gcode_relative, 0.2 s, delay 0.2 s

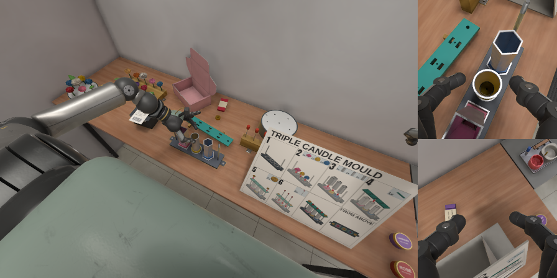R 601 -377 1134, 48 -33 -81, -50 -87 6, 52, tips 0 -36 145, 23 103 129, 0 34 146, -23 103 129. L 463 301 929, 28 -60 -75, -92 -38 -4, 52, tips 0 36 145, 23 -103 129, 0 -34 146, -23 -103 129. Base. Head 29 56. Camera 116 35 1534, 49 27 -83, 48 -88 0

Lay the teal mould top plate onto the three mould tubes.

T1 G91 G1 X0.0 Y0.0 Z0.0 A0.0 B0.0 C0.0 S53.0
T2 G91 G1 X0.0 Y0.0 Z0.0 A0.0 B0.0 C0.0 S52.8
